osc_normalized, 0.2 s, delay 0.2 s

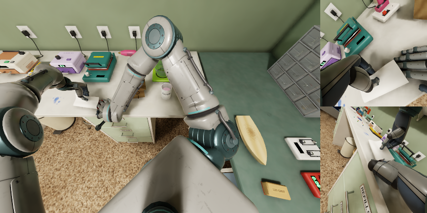R 534 -22 730, 16 1 -99, 99 6 16, 46, tips 50 84 73, 27 139 94, 4 151 96, -18 141 93, -39 121 81. L 671 24 801, -16 20 -97, -71 66 26, 0, tips 18 -42 122, 21 -55 121, 4 -58 123, -12 -72 120, -28 -73 108. Camera 101 -46 1307, 40 -36 -84, -67 -74 0

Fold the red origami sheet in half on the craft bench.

[-0.018, -0.019, 0.043, 0.000, 0.008, 0.013, 0.04, 0.000, 0.000, 0.000, 0.000, 0.000, 0.000, 0.000, 0.000, 0.000, 0.000, 0.000, 0.000, 0.000, 0.000, 0.000, 0.000, 0.000, 0.000, 0.000, 0.000, 0.000, 1.00, 0.000, 0.000, 0.000, 0.000, 0.000, 0.000, 0.000, 0.000, 0.000, 0.000, 0.000, 0.000, 0.000, 0.000, 0.000]
